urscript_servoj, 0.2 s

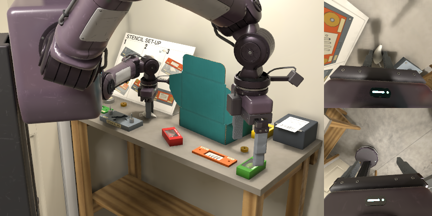R joints -22 135 22 120 -61 31 146, 418 -293 322, 0 0 -100, 0 -100 0, 110. L joints 14 24 58 62 -49 -89 -34, 360 627 18, 0 0 -100, -39 -92 0, 28. Torso joints 907. Base. Camera 91 -1088 753, 17 91 -38, 98 -19 -1
servoj([-0.3848, 2.3641, 0.3901, 2.0940, -1.0585, 0.5493, 2.5555]) # right
rq_move(0) # right
servoj([0.2381, 0.4175, 1.0040, 1.0897, -0.8601, -1.5561, -0.6019]) # left
rq_move(189) # left
set_torso([0.907])
set_base([0.000, 0.000, 0.0000])

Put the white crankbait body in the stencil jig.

servoj([0.2391, 0.4161, 1.0062, 1.0919, -0.8618, -1.5590, -0.6018]) # left
rq_move(200) # left
set_base([0.000, 0.000, 0.0002])
